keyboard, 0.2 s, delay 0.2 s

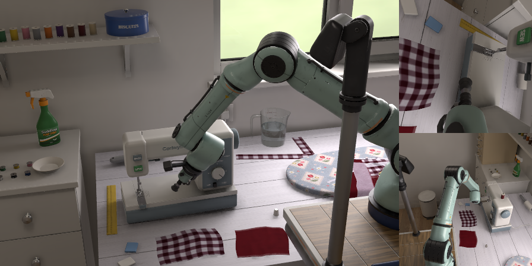R -94 797 1334, -54 81 21, -53 -53 67, 40. Camera 942, -1 41 91, 100 2 0

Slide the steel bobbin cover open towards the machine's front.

> a35 f12 w10 i6 e2 l1
